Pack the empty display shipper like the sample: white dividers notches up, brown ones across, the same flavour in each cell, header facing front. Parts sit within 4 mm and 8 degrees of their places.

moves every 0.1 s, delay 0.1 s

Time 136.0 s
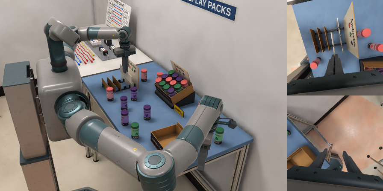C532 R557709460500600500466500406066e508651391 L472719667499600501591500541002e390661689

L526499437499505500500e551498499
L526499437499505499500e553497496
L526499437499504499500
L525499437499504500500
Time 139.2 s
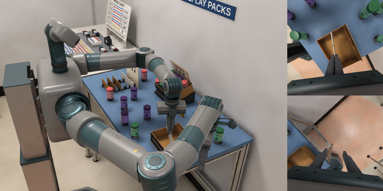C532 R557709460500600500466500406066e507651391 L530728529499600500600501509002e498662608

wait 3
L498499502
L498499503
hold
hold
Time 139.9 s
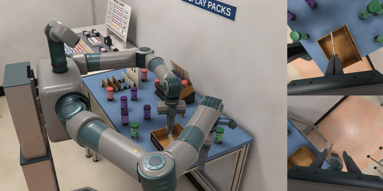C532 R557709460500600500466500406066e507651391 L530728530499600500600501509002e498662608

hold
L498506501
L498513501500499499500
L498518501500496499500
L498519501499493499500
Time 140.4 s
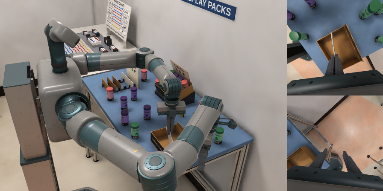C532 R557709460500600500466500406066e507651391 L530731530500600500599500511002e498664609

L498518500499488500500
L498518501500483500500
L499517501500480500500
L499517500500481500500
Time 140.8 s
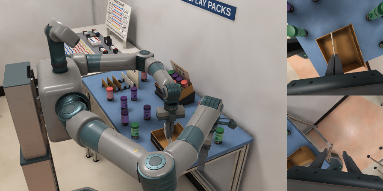C532 R557709460500600500466500406066e507651391 L530738530500600500596500528002e498668609

L499516500500485500500
L499515500500490499500
L499513501
L498509501
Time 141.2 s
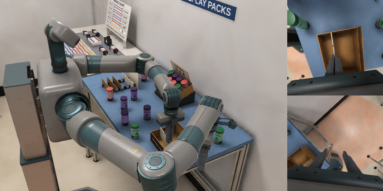C532 R557709460500600500466500406066e507651391 L530743530500600500591500542002e497672609

L499504501500499500500
L499501500
hold
hold
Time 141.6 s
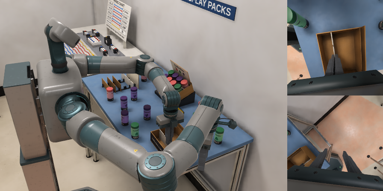C532 R557709460500600500466500406066e507651391 L530745530500600500590500543002e497673609

hold
L499499501500500500514
L499499501500500500505
hold
hold
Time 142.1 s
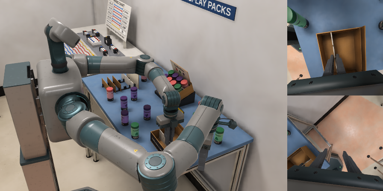C532 R557709460500600500466500406066e507651391 L530745530500600500590500543004e497673609

hold
hold
L499499500500500500522
hold
hold
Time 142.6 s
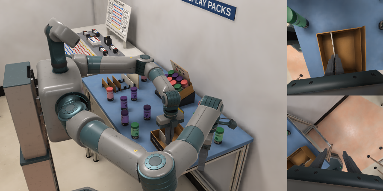C532 R557709460500600500466500406066e507651391 L530745530500600500590500543026e497673608

hold
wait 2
L498489501
L498477501
L498459503
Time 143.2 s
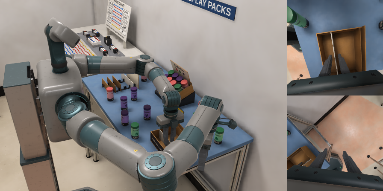C532 R557709460500600500466500406066e507651391 L530742530500600500590500543026e497671609

L495450509
L490458527
L482475546
L477490559
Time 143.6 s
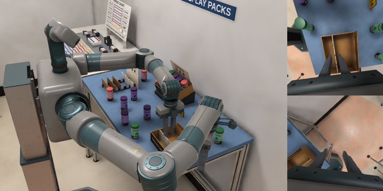C532 R557709460500600500466500406066e507651391 L527728537500600500590500543026e495663617

L476496564500499500490
L475499565
L475500564
L475500564
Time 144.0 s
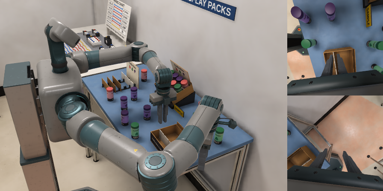C532 R557709460500600500466500406066e507651391 L520728557501600500590499544016e485663638

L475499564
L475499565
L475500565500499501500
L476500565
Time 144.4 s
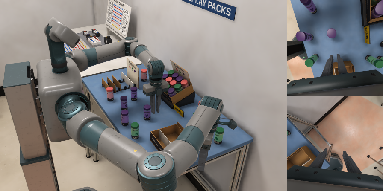C532 R557709460500600500466500406066e507651391 L512728580501600500590499544016e470663658

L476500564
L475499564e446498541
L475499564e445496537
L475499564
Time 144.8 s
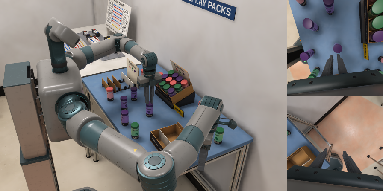C532 R557709460500600500466500406066e507651391 L504728602500600499590500544016e450663673

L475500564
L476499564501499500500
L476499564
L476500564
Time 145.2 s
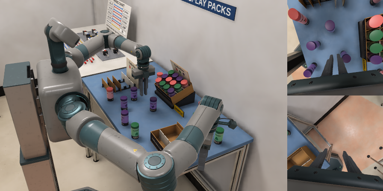C532 R557709460500600500466500406066e507651391 L495728628501600500589500545016e429663683

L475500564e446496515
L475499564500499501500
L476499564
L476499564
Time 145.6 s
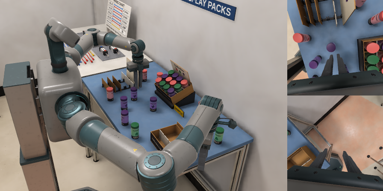C532 R557709460500600500466500406066e507651391 L487728648500600499589500545016e410662688

L476499564
L475499564
L475499564
L476499564501499499500
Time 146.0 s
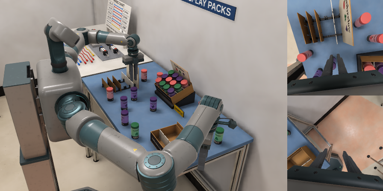C532 R557709460500600500466500406066e507651391 L479728670500600499589501546016e394663689

L477500563
L478505558501499500500e479498500
L480510551
L486514535
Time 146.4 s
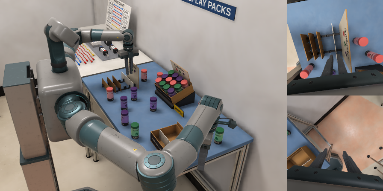C532 R557709460500600500466500406066e507651391 L471729692500600499589501547016e385662689

L492516518
L497512506
hold
hold
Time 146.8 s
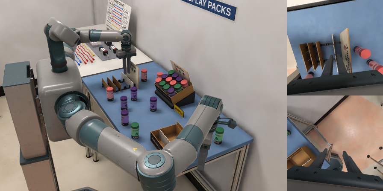C532 R557709460500600500466500406066e507651391 L469734699500600499588500547016e384663689

L499499499
hold
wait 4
L500499498
hold
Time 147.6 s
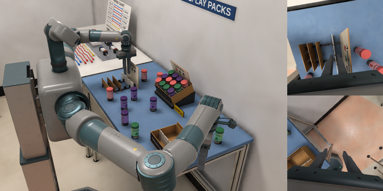C532 R557709460500600500466500406066e507651391 L469734699500600500588500547016e384663689

hold
hold
L499505498
L499512497
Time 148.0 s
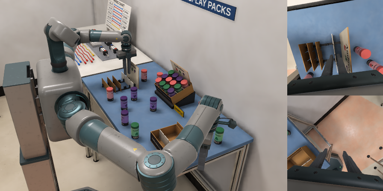C532 R557709460500600500466500406066e507651391 L469734699500600500588500547016e384663689

L499521497
L500525498
L500523499
L499518500
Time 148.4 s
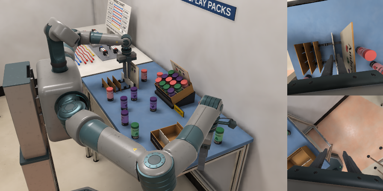C532 R557709460500600500466500406066e507651391 L469743698500600500588501547016e385665689

L499510500
hold
hold
L500498499501500500484
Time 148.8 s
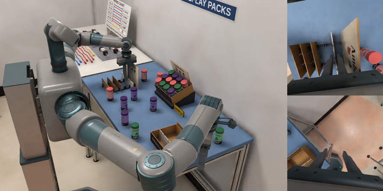C532 R557709460500600500466500406066e507651391 L469745698500600500588500547011e385666689

hold
hold
L499499499
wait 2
L499490500
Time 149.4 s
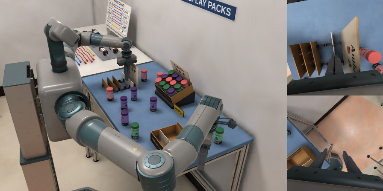C532 R557709460500600500466500406066e507651391 L469745698500600500588500547002e385666689

L499479500
L499463500
L500452498
L503444491
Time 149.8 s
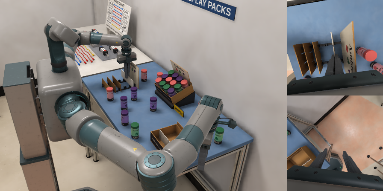C532 R557709460500600500466500406066e507651391 L469737698500600501588500547002e384664689

L508445480499501500500
Re501499501 L515459464499503500500e518490501
L522477450500504500500e526492501
L525491441500504501500
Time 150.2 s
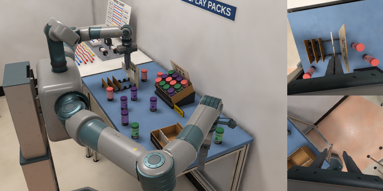C532 R557709460500600500466500406066e507651391 L473720690501600500589500545002e389660689

L526497438500504500500
L526499437499504500500
L526499437499505500500
L527499437499505500500
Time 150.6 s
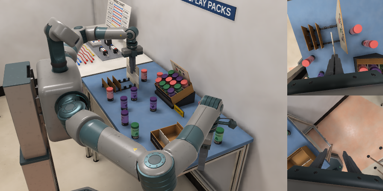C532 R557709460500600500466500406066e507651391 L482719669500600501591500541002e402660689

L527499438499504500500e550498493
L527499438499504500500e552497491
L526499438499504500500e554498488
L526499437500505499500e556500485
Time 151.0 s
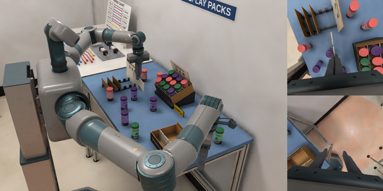C532 R557709460500600500466500406066e507650391 L492719647499600500593500536002e420659686

Re501500501 L526500437500505499500e557499482
L527499438499504499500e559498477
L527499438499504500500e559499474
L527499438499504500500e559499470
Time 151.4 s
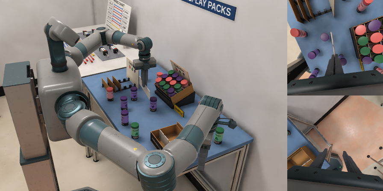C532 R557709460500600500466500406066e507650391 L502719625500600500595500530002e440659679

L526500438500505500500e558500467
Re502503502 L526500439500504499500e555499464
L526499438500504499500
L526499438499504499500
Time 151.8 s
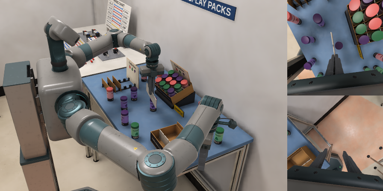C532 R557709460500600500466500406066e507650391 L513720600499600501597500525002e460658666

L526498438499505499500
L526499439499505499500
L526499439499504499500
L526499439500504499500
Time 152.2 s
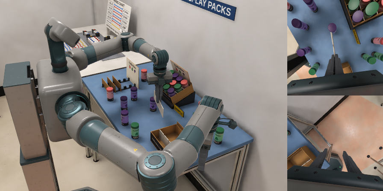C532 R557709460500600500466500406066e507650391 L521719581499600500598500520002e477658650

L526499439500504499500
L526499439500505499500
L526499439499505499500
L526499439499504499500
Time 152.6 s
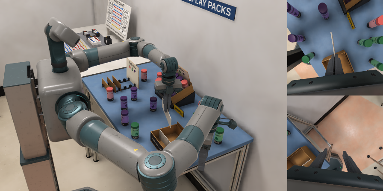C532 R557709460500600500466500406066e507650391 L531719559499600501599501515002e490658630

L525500440499504499500
L522508449500503499500
L517517461500503499500
L509523478
